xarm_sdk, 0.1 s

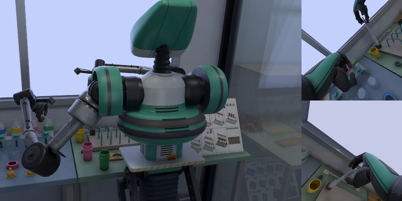R 571 176 259, 18 1 -98, 98 0 18, 32, tips 15 23 125, 24 70 126, 6 70 125, -10 40 66, -21 39 60. L 415 421 195, 29 -10 -95, -90 31 -31, 6, tips 18 -32 106, 18 -63 108, 7 -43 74, -10 -40 66, -21 -39 60. Base. Camera -944 391 724, 89 -33 -31, -32 -94 6
right.set_servo_cartesian([570.6, 175.7, 259.2, 169.4, -0.4, 89.8])
right.set_gripper_position(282)
right.move_thumb(14.6, 23.3, 124.8)
right.move_index(23.6, 70.2, 125.6)
right.move_middle(6.3, 70.2, 125.3)
right.move_ring(-9.8, 40.3, 66.0)
right.move_little(-21.1, 39.3, 59.6)
left.set_servo_cartesian([415.4, 421.2, 195.0, -162.2, -0.2, -109.2])
left.set_gripper_position(56)
left.move_thumb(17.6, -31.7, 106.1)
left.move_index(17.9, -62.7, 107.6)
left.move_middle(6.6, -43.5, 74.3)
left.move_ring(-10.0, -40.4, 66.0)
left.move_little(-21.3, -39.1, 60.0)
base.move(0.0, 0.0, 0.0)

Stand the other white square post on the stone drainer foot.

right.set_servo_cartesian([570.7, 172.8, 276.8, 169.4, -0.4, 89.8])
right.set_gripper_position(280)
right.move_thumb(14.8, 23.4, 124.8)
right.move_index(23.6, 69.6, 125.7)
right.move_middle(5.8, 70.0, 125.3)
right.move_ring(-9.8, 40.3, 65.7)
right.move_little(-21.6, 39.3, 59.1)
left.set_servo_cartesian([415.3, 421.2, 195.1, -162.2, -0.1, -109.2])
left.move_thumb(17.5, -31.3, 106.1)
left.move_index(17.8, -61.9, 107.9)
left.move_middle(6.6, -43.5, 74.5)
left.move_little(-21.4, -39.4, 59.7)
base.move(0.0, 0.1, 0.0)
